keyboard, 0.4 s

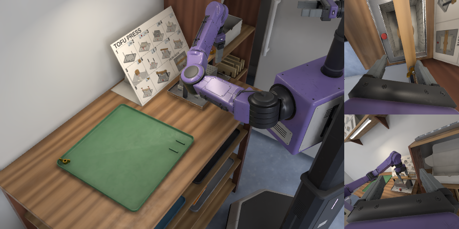R 531 676 1307, -99 7 15, 16 17 97, 94. L 185 903 1306, 0 100 -1, -52 1 86, 75. Base. Camera 1055, 0 70 71, 100 0 0

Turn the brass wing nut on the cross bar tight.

L> d32 w21
